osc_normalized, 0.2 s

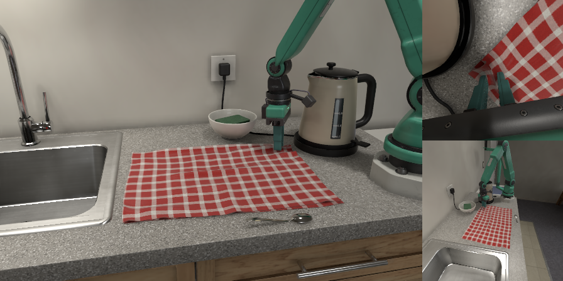R 330 7 21, -7 0 -100, -21 98 1, 18. Camera -6 842 400, 52 -76 -38, -83 -56 -1

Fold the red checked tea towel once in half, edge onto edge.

[0.006, -0.040, 0.001, -0.002, 0.028, -0.025, 0.35]
